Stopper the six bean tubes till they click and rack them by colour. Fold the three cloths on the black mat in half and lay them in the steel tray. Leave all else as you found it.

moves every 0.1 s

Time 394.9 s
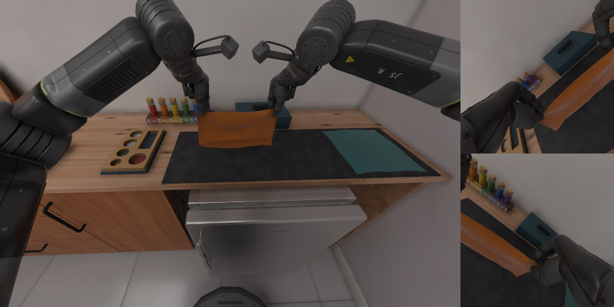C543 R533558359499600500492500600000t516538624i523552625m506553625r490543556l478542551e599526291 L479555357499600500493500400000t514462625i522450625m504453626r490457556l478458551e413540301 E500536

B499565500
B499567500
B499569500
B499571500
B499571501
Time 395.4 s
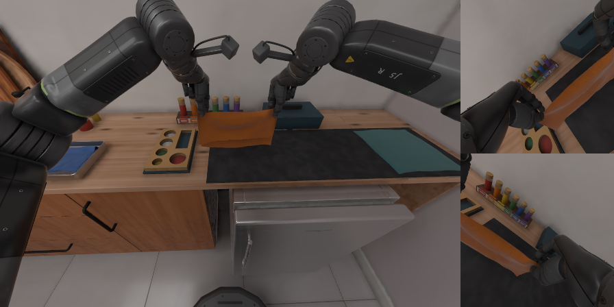C543 R534558359500600500492500600000t516538624i523552625m506553625r490543556l478542551e600526291 L480555357499600500492500400000t514462625i522450625m504453626r490457556l478458551e413540301 E500536

B499574501
B499574500
B499575500
B498574500
B498575500
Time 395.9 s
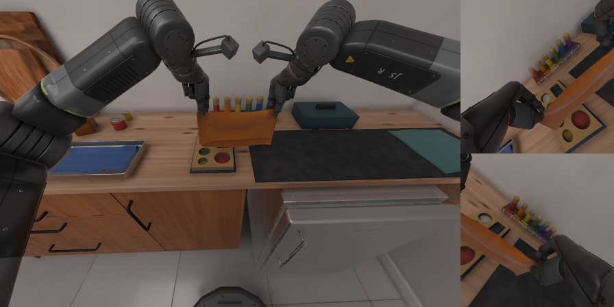C543 R533558359500600500492500600000t516538624i523552625m506553625r490543556l478542551e600526291 L480555357499600500492500400000t514462625i522450625m504453626r490457556l478458551e413540301 E500536

B499574500
B499572501
B499572501
B499571500
B499570500
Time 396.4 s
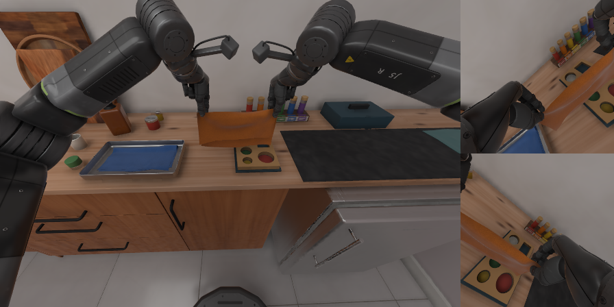C543 R533558359499600500492500600000t516538624i523552625m506553625r490543556l478542551e600526291 L480555357499600500492500400000t514462625i522450625m504453626r490457556l478458551e413540301 E500536

B499567500
L501498499501500500500 B499566500
B499563500
B499560500
B499558500
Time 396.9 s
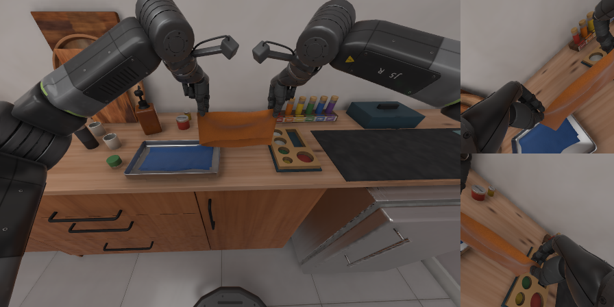C543 R534558359500600500492500600000t516538624i523552625m506553625r490543556l478542551e600526291 L480555357500600500493500400000t514462625i522450625m504453626r490457556l478458551e413540301 E500536

B499555500
B499551500
B500548500
B500544500
B499540501
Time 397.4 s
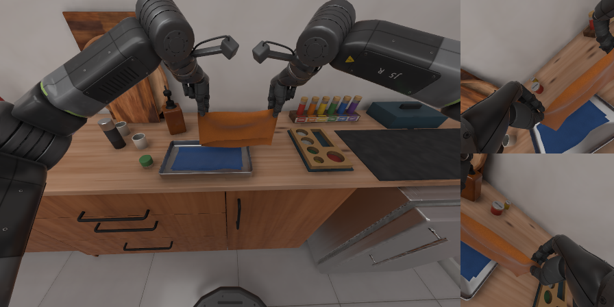C543 R534558359500600500492500600000t516538624i523552625m506553625r490543556l478542551e600526291 L480555357500600500492500400000t514462625i522450625m504453626r490457556l478458551e413540301 E500536

B499536500
B499532500
B500528500
B500523500
B500518500
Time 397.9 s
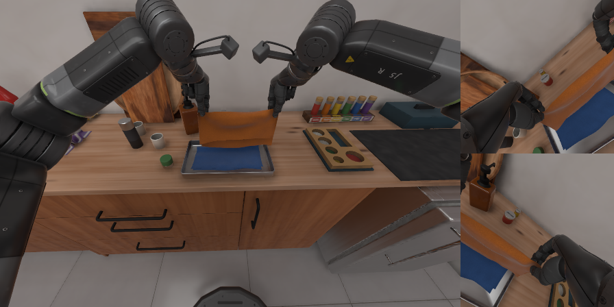C543 R534557359500600500492500600000t516538624i523552625m506553625r490543556l478542551e600526291 L480555357500600500492500400000t514462625i522450625m504453626r490457556l478458551e414540301 E500536

B500514500
B500509500
B500505500
hold
hold
